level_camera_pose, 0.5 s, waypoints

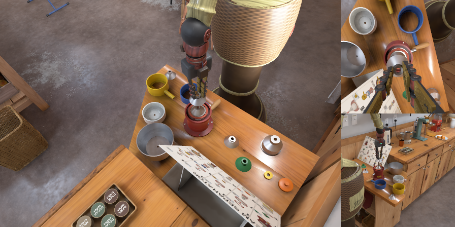R 27 680 536, 1 100 0, 87 -1 50, 22. Base. Camera 921, -9 83 55, 99 11 0
R507670384501600500587499550022 B500500500

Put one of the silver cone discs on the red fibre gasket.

R507672384500600500587500550016
